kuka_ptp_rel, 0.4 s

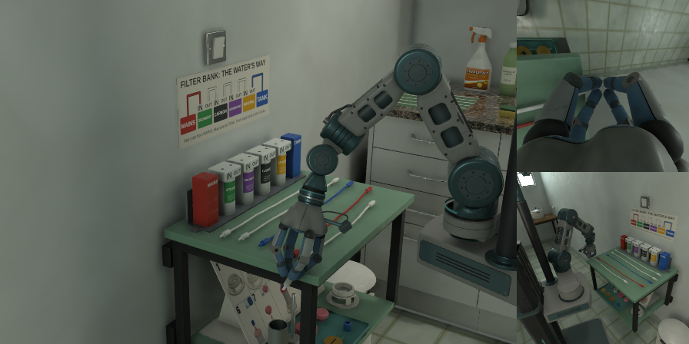R joints -97 62 24 121 -21 23 -18, 281 474 13, -5 37 -93, 45 84 31, 12, tips 0 -15 158, 15 0 158, 0 15 158, -16 0 157. Torso joints 528. Camera -655 1367 719, 72 -61 -34, -65 -76 1

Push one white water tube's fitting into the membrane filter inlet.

PTP_REL {A1 -1.23, A2 -4.29, A3 5.54, A4 -3.93, A5 2.41, A6 -2.88, A7 3.60}
GRIP(12.7)
